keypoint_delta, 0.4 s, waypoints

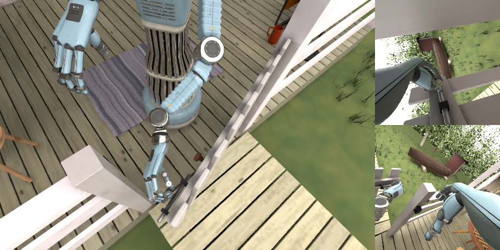R -238 409 369, 1 100 0, -26 0 -97, 108, tips 16 23 126, 25 155 127, 7 155 127, -11 156 122, -28 156 103. L -42 700 109, 72 50 -48, 56 0 83, 11, tips 16 -78 126, 26 -107 128, 6 -104 128, -11 -97 122, -28 -100 106. Camera 1502, 3 89 45, 100 -3 0

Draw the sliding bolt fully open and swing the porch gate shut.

R504499502499500499499499499 L520500518496499494509499512t501487495i497516496m500510497r500500500l500500500
